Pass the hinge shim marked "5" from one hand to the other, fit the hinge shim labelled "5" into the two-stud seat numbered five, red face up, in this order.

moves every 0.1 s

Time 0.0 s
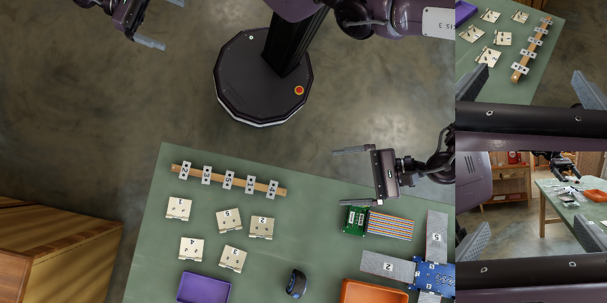C585 R467679342593507465465496406110e425665445 L566693252414550491487495599110e607595299

R500499501500500500460 L500499501
R502501499501501500460
R504502495501503501460
R508505487503506502500
R512508478505510502460 L501499502
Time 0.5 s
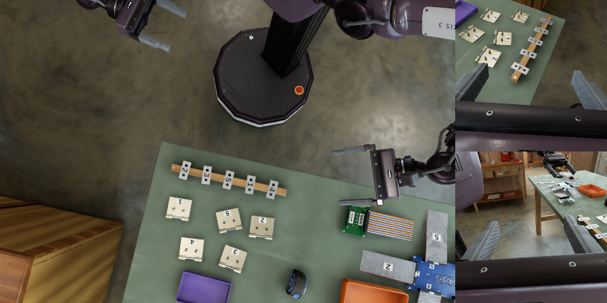C585 R469681337591510460460498409077e425667445 L566693252414550491487495599110e607595299

R516511471507513503460
R518513466508515504470
R519514463509517504500
R519515463509517504500
R519515463509517505500
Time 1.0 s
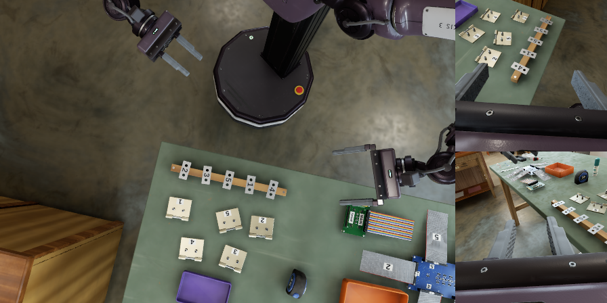C585 R480688317575524439435508424040e426675439 L566693252414550491487495599110e607595299

R519515464509517505500
R518514464509518504500
R518515464509518504500
R517516465509517505500
R517516465509517505500
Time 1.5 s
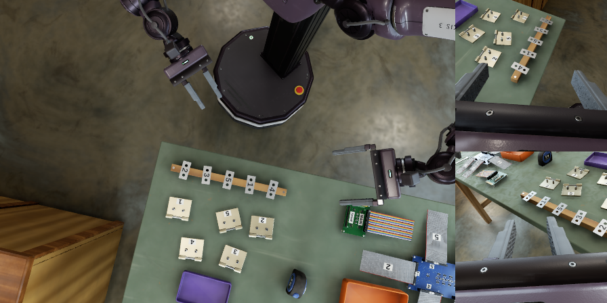C585 R490697297550542424414513450040e427682421 L566693252414550491487495599110e607595299

R517516466509517505500
R517517467509517505500
R516517467509517505500
R515518467510517504500
R514519468510517505500
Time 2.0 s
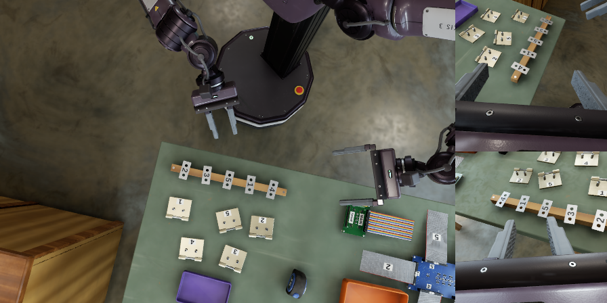C585 R498706280525557421403512478040e435686393 L566693252414550491487495599110e607595299

R514520469509517505500
R512522470509517505500
R510524472509517505500
R506527476508515504500
R500530482508513504500
